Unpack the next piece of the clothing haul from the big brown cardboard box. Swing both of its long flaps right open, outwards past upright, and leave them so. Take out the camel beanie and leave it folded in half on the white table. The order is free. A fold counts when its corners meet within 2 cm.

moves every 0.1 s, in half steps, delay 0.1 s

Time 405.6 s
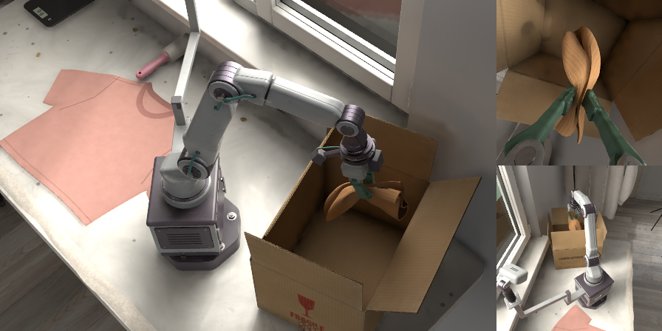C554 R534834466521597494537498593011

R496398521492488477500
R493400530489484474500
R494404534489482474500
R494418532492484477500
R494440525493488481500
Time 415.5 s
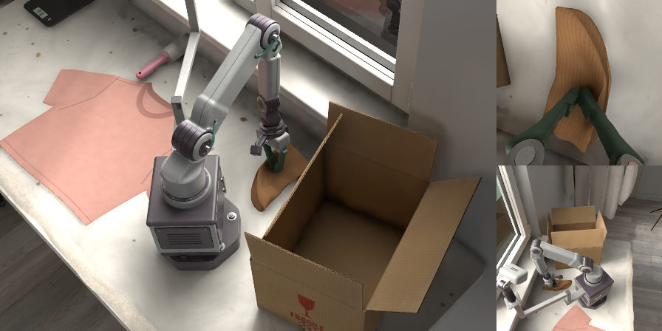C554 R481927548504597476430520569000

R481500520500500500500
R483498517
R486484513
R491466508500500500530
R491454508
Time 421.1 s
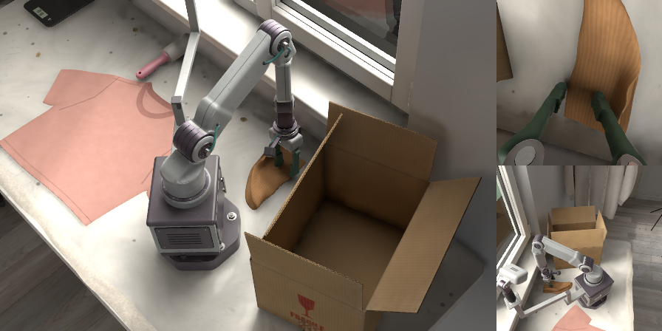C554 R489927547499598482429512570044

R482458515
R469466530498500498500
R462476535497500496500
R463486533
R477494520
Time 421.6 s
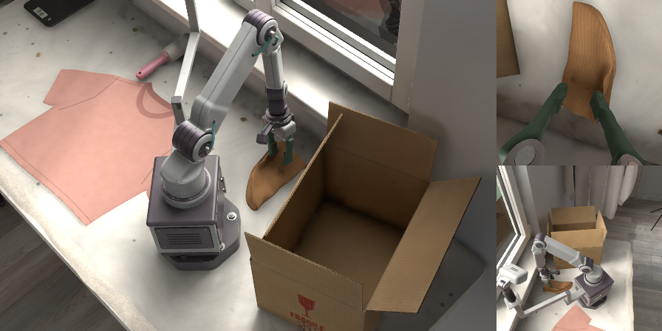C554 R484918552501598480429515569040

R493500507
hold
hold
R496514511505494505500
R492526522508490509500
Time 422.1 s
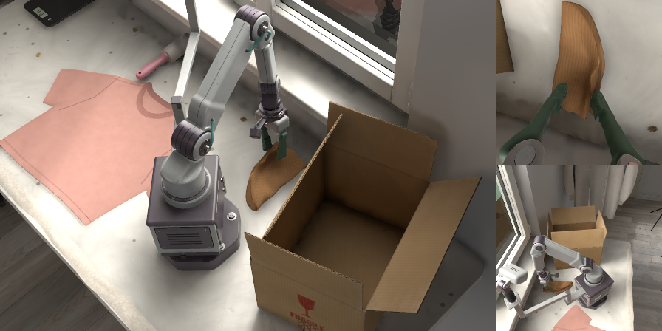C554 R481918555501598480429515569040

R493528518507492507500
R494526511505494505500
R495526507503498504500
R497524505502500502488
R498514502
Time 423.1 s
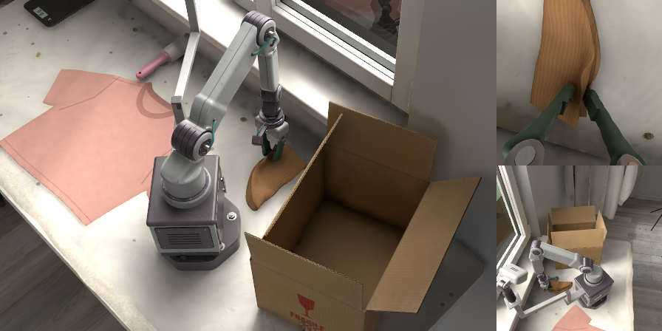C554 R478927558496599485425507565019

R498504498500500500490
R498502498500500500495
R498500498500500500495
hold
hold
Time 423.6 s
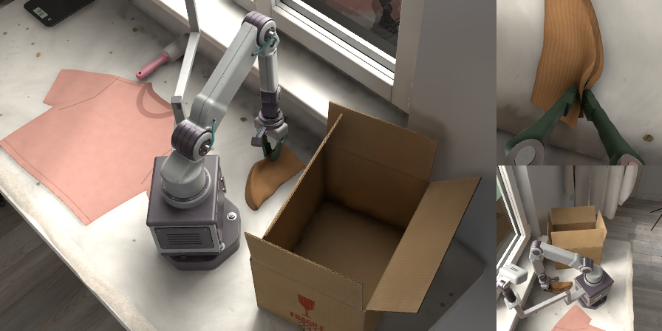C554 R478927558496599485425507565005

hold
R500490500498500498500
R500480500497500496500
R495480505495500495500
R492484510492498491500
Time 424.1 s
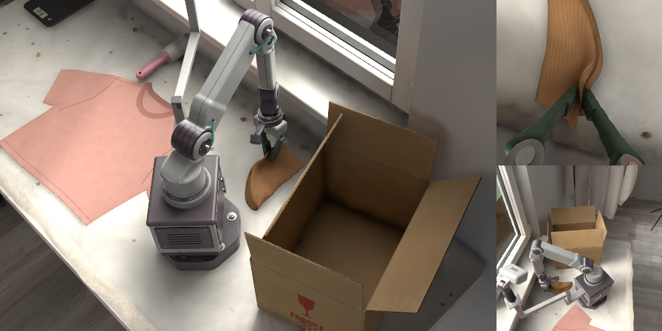C554 R477924558499599483425510565005

R490488512490498490490
R488492512490500492500
R493496507495500495500
hold
R500500500
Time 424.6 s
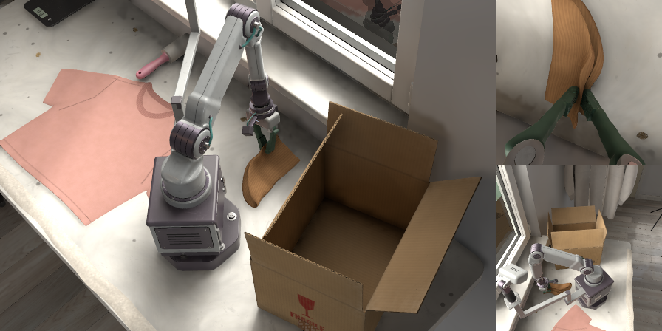C554 R475922560505597478425518564004

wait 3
R510502488502502502500
R518502478505504505500
R522502474505504507500
R524504473505504507500
R522506476507504507500
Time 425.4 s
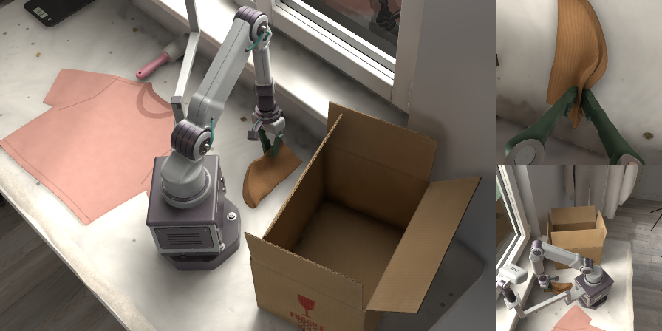C554 R479923556500598481426513566004

R519508480507502507500
R513510483507502507500
R510512488507502507518
R506510491
hold
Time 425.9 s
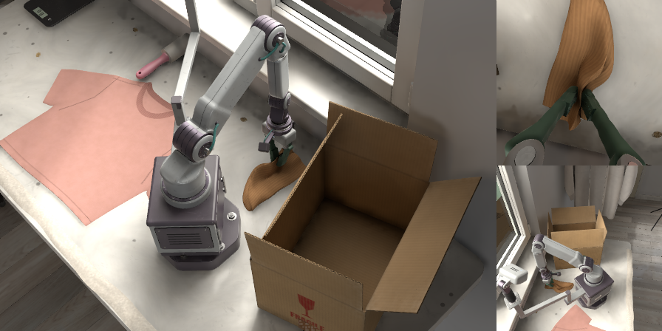C554 R483925551494599488427504568009

R500500500
hold
hold
hold
hold
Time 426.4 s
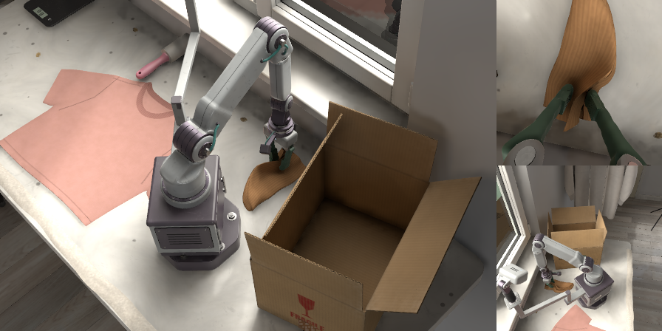C554 R484925551493599488427503568022

R500496500
R500492502500500500488
R502494502
R502498502500500500482
R502500502
R502502502
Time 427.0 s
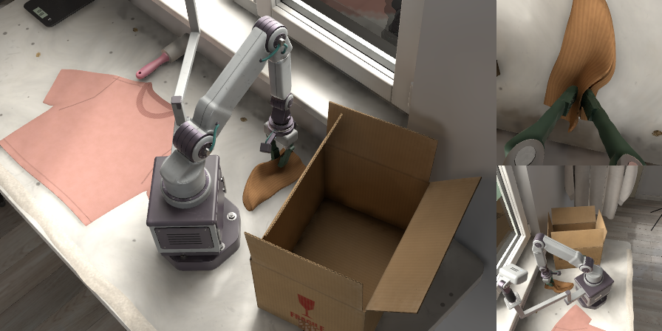C554 R484924551493599488427503568005

R502502502
R502500502
hold
hold
hold
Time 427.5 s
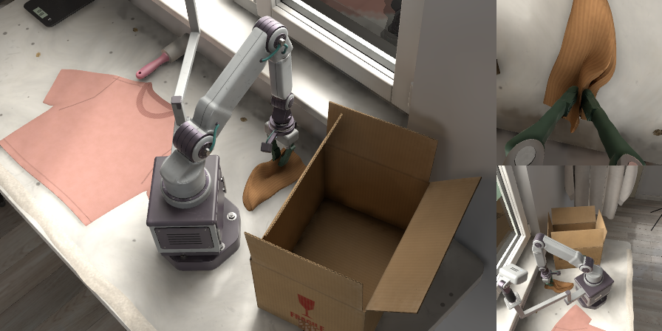C554 R484924551493599488427503568004

R500484500
R500470498500500502500
R501462494
R504460491503500504500
R508460490
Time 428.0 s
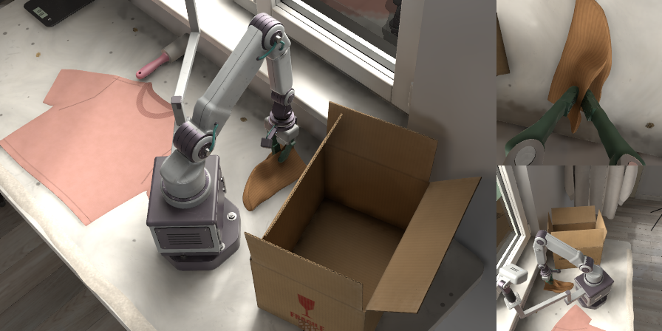C554 R485916550492599489427502568004

R510464488503500504500
R505480493
R502494500
hold
R500500500
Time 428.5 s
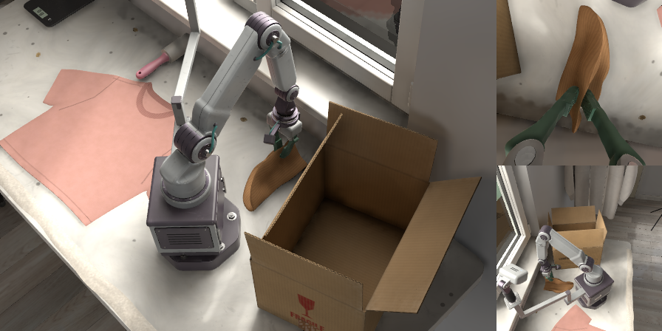C554 R486911549491599490427500568004

hold
hold
hold
hold
hold
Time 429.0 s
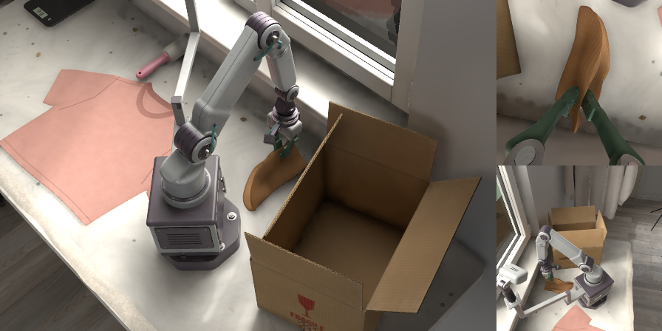C554 R486912548491599490427500568004

hold
hold
hold
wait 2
R498500502
R492502510493498495500
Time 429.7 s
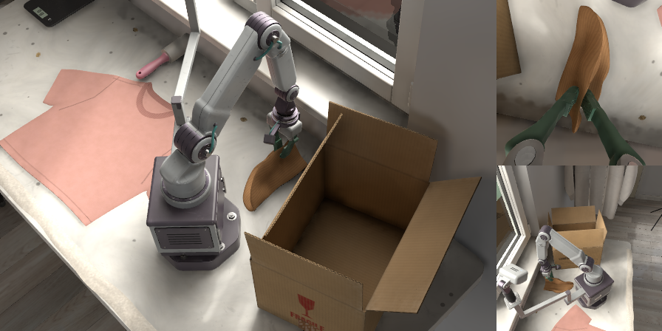C554 R486912549491599490427500568004

R483506517488496488500
R479510520485496484500
R481514518487496484500
R485518517487496484500
R487520517487496486500
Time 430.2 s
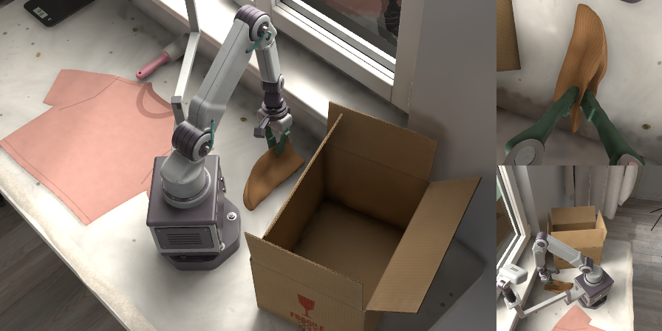C554 R481914553503598479425516565004

R488520514490498488500
R490522510490498488500
R491522508490498488500
R493520507492500489500
R495512505495500493500
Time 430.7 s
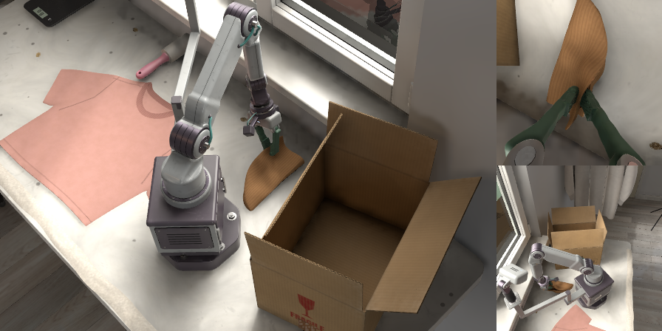C554 R478920557515594469427531561004

R498504502
hold
hold
hold
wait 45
R500500500500500500526
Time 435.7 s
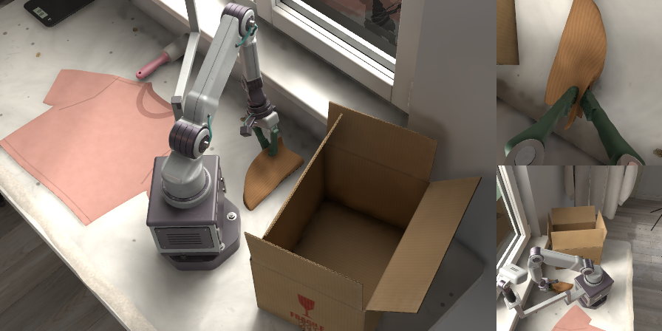C554 R478921557517593468428534560004

R495500505503500504500
R492502510505502507500
R490502510508502509500
R490500510508500509500
R486494513508500509500
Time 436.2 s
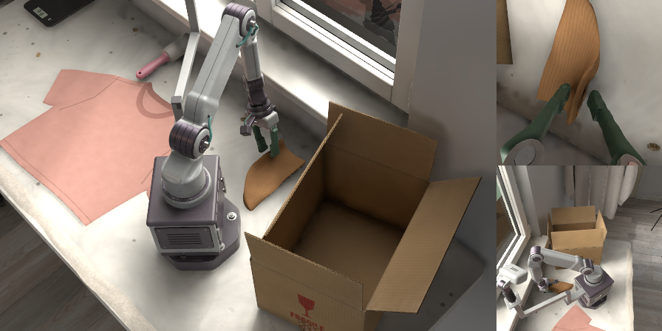C554 R476922559511595472426527562030

R484486513510502508500
R485476509508502509500
R486466502505504507500
R488460500503506504500
R491462497500504502500
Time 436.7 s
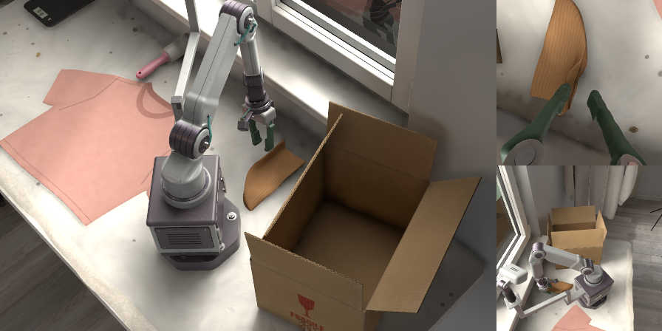C554 R472915561504598478426518565030

R496476499500502502500
R498492498
hold
hold
hold
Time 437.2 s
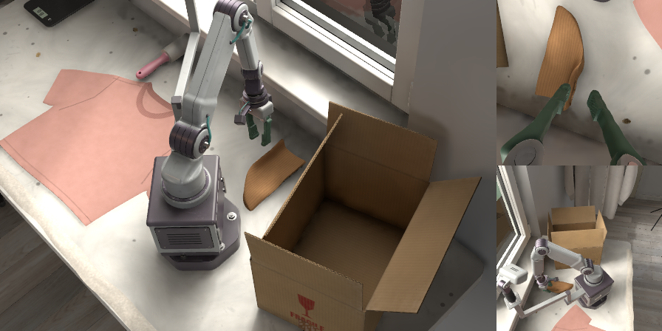C554 R471911561503598478427517566030

hold
R504502499500500500470
R525508489502502500500
R547516479506502499500
R553526478508502497500
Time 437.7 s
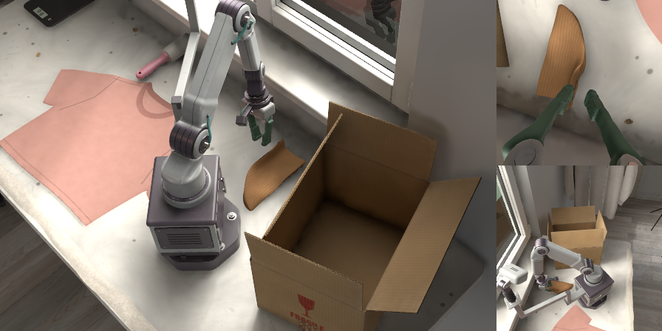C554 R475912559503598479428516567002

R548532485505502495500
R538536497505500495500
R524538508505498495500
R508532511503500495500
R498524511
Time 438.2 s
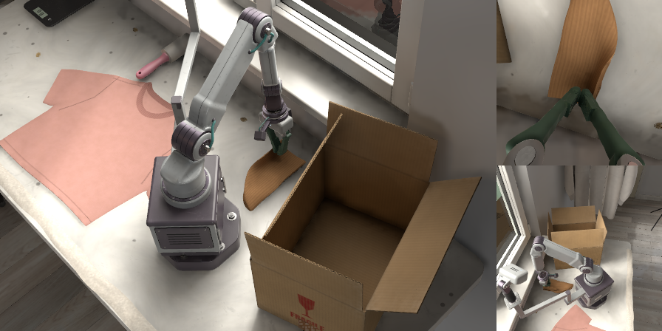C554 R485922557506599485429515568000

R492516512
R490508514
R488504514
R488504512
R488506510
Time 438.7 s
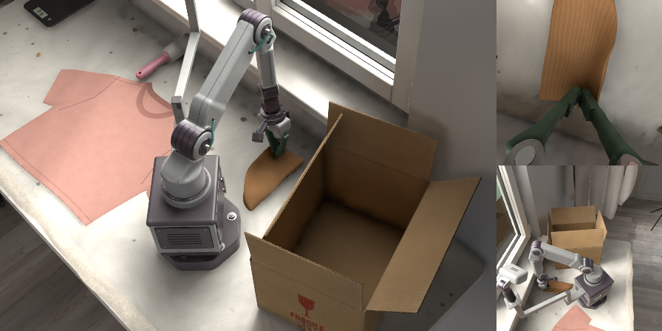C554 R482925561507599485429515569000

R490508510
R494512509
R495514507
R495512505
R496512503
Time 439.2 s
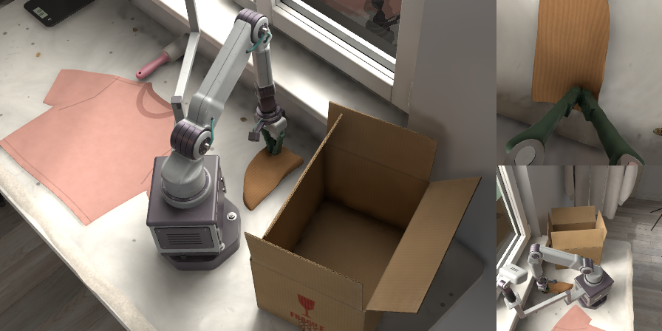C554 R480928563507599485429515569000

hold
R498504500
hold
hold
R498486500
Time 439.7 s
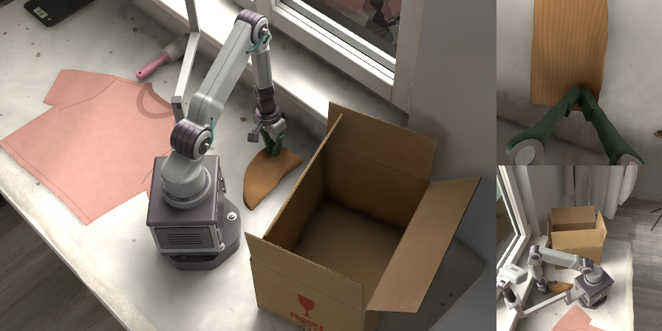C554 R480929563507599485429515569000

R498468500500502500530
R496460499
R493458495498502502500
R482452493494502503500
R472448491491502506500
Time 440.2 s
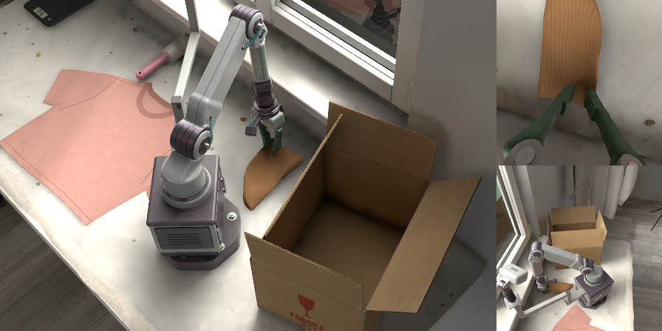C554 R479921563506599485430515570028

R468452492491500508500
R472462493493500505500
R485480495
R496494499
hold
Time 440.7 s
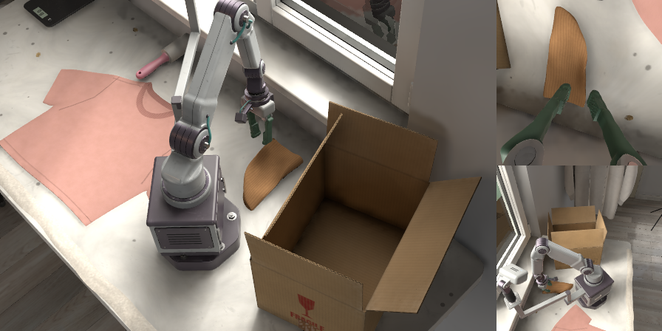C554 R472910561503598478430517569030

hold
hold
R504520511504494499508
R506542521506486497500
R505552526508482497500
R505550526508484497500
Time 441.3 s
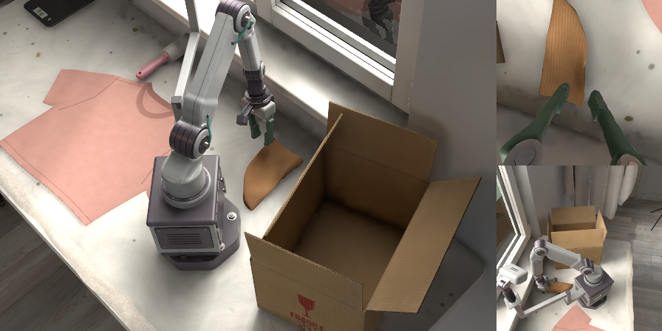C554 R473916564505598481425516564038

R505542517506490497500
R502532510504494497500
R501526506
R500524502
R500524500
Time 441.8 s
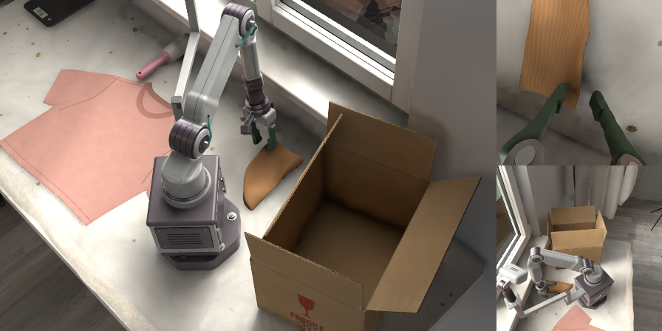C554 R473926568508599485421515559038

R500522500500500500491
R504512497
R507502495500498500482
R507500495
R507500493500500500490
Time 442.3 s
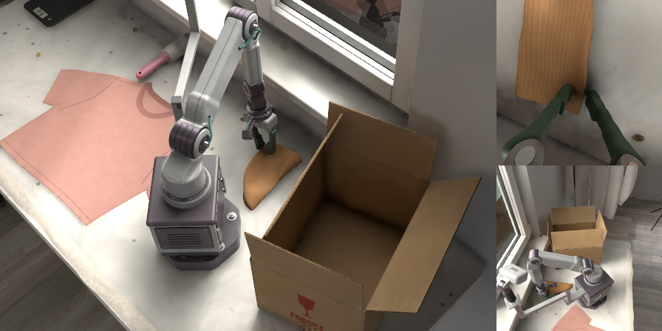C554 R474929567508599485421516559020

R509500492
R507500493500500500494
R508500490500500500495
R508500490
hold
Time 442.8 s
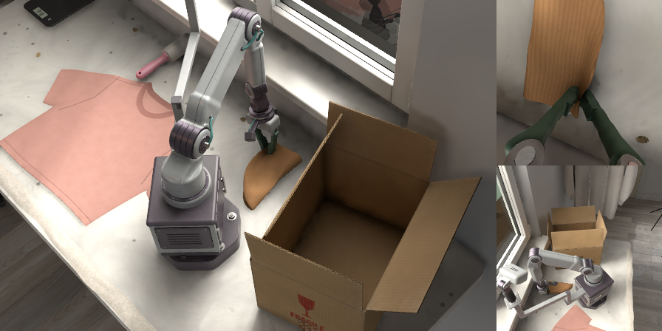C554 R476929565508599485421516559004

R502498498
R503486495500502500500
R507476493500506500500
R510470488500506500500
R514470485500506500500
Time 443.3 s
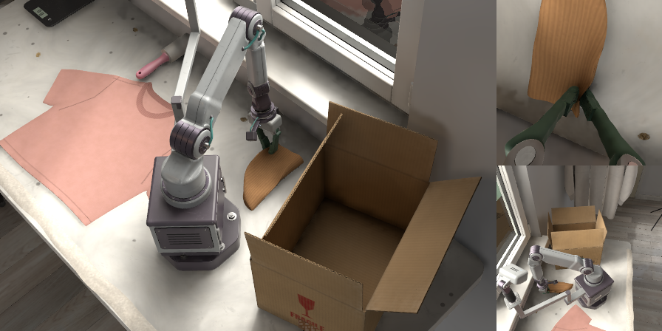C554 R478925563508599485423516561004

R517470483500506500500
R520470478500506500500
R520472478500506500500
R517476481
R510486490498502500500
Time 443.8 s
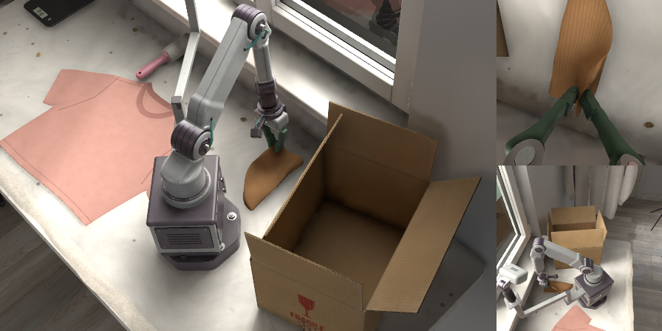C554 R483917558507599485426515566004

R504496497
hold
R500500500
hold
R507494495
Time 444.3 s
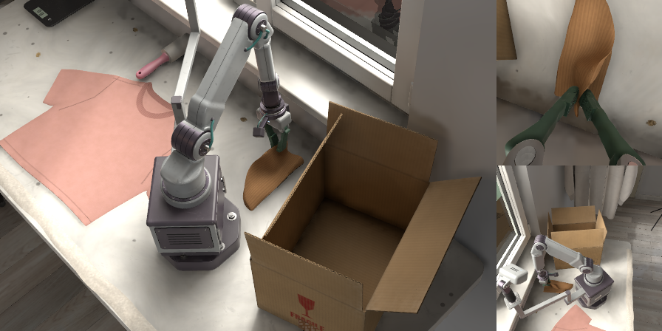C554 R484916557507599484426516566004

R518484485502500502500
R526478475503498504500
R530478472503498504500
R530482472503498504500
R530488472503498504500
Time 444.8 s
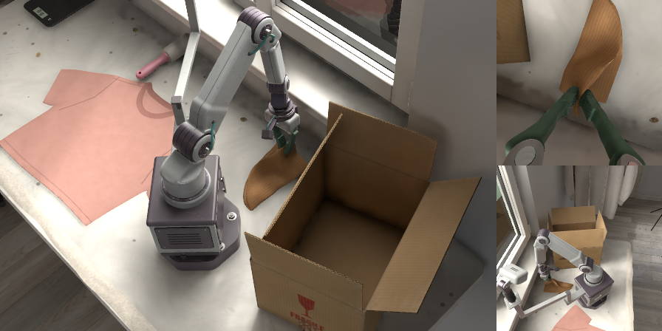C554 R491911551504599487425512565004

R528492473503498504500
R528496473503498504500
R514502487500498500500
R490506512495498495500
R473508529492496489500
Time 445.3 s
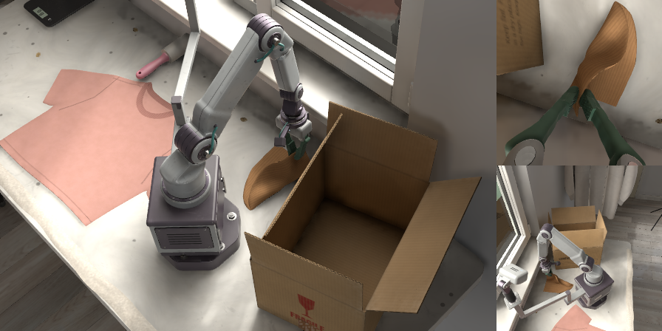C554 R495911547504599487423511563004

R468512534492496489500
R470520534492498489500
R473526531492498489500
R475528529492498491500
R478530524493498493500
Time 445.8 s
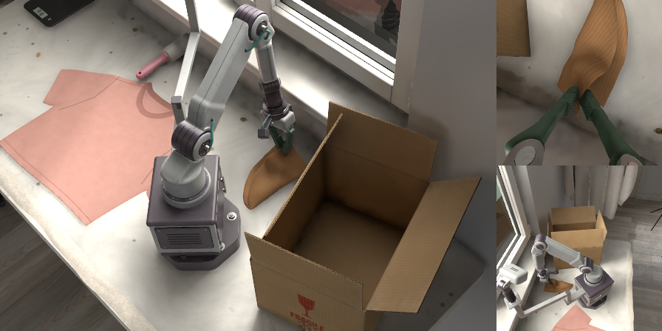C554 R486916556514597480423524560004

R481530520495498493500
R484530515495500493500
R488530514495500495500
R488528514497500494500
R490522510497500494500
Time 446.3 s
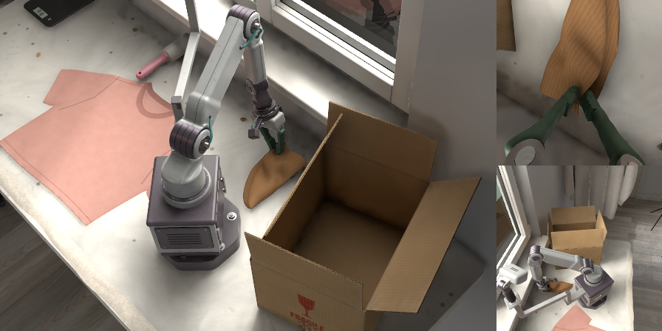C554 R482925561520595475425531558004

hold
hold
hold
R494502503503500504500
R489504508505498505500
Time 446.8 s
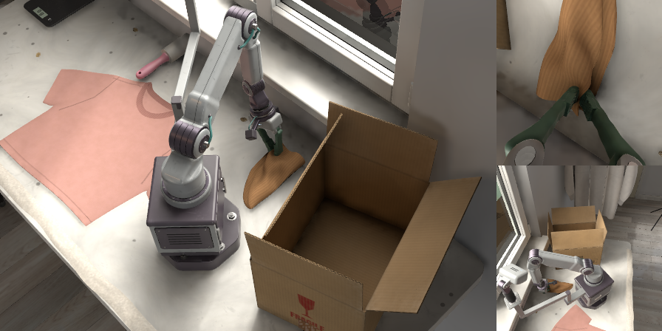C554 R481926561521595475425532558004

R487504508505498505500
R487504508
R489504508503498504500
R491504506503498506500
R494502503503500504500
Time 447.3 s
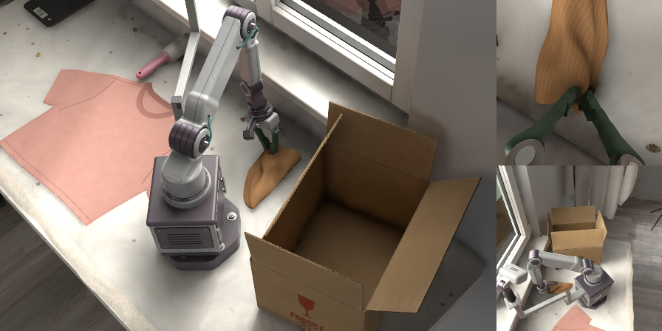C554 R478927563517596479422526557004

hold
hold
R502484500503498504500
R504466497503498508500
R507460495504496509500
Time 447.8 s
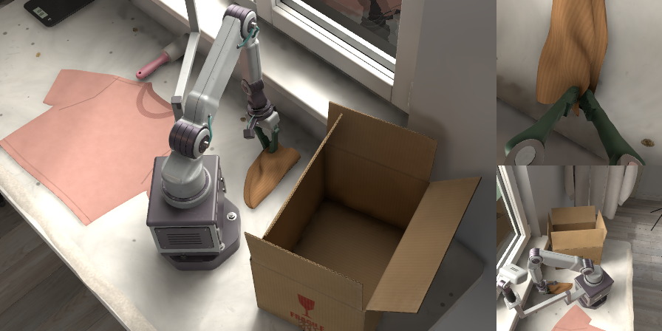C554 R478924563514597480421523557004

R511462494503496508500
R515464491503498506500
R518464487501498506500
R520466486501496504500
R518472487
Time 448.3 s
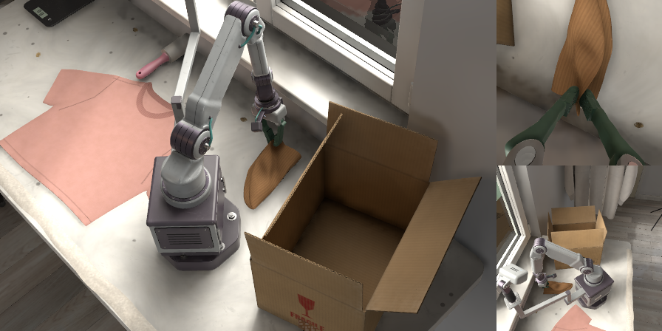C554 R482914561509598483419517556004

R511484492
R504494497
hold
hold
hold
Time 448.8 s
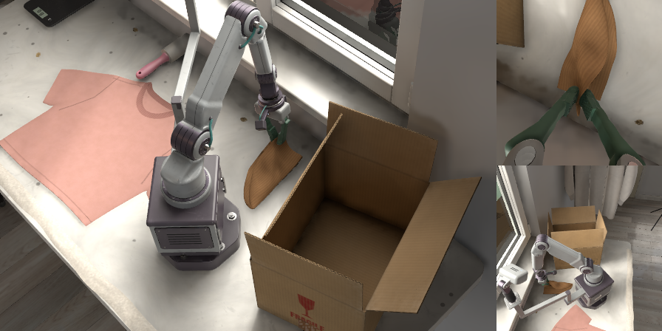C554 R484911559510598483418517555004

hold
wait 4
R498500500
R491504506502498500500
R480510514
R476512514502498500500
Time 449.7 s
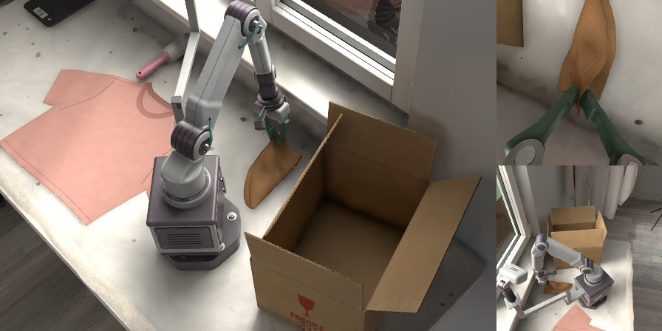C554 R482912560510598484418517554004

R478514514
R480518512502498500500
R482522511502496500500
R483524509
R487522508500498502500
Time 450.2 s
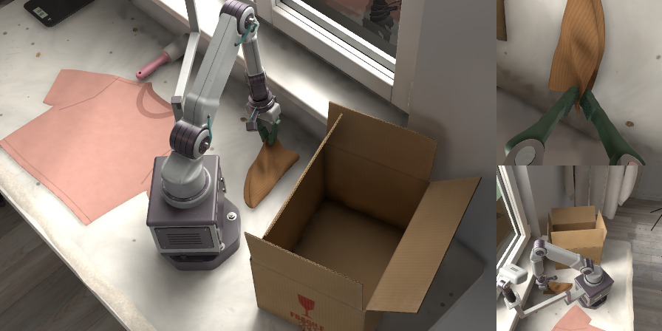C554 R476917564511598485417517553004

R493514505
hold
hold
hold
R500510500500500498500
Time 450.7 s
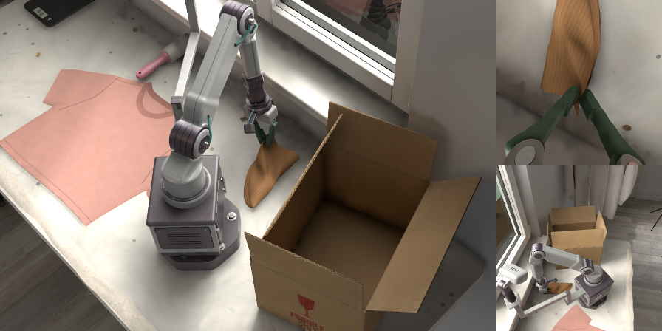C554 R475919565510598486416516552004

R500522500
R500526500500500498500
R500526500500500498500
R500526502
R500524500498500498500
